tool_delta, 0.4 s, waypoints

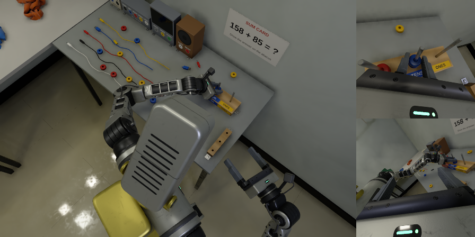R 207 772 203, -53 7 85, 78 44 45, 110. L 201 1025 609, 71 64 29, 37 0 -93, 31. Base. Camera 1092, 1 92 40, 100 -1 0

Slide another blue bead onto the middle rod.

R500500500 L495500499500500500519 B500500500
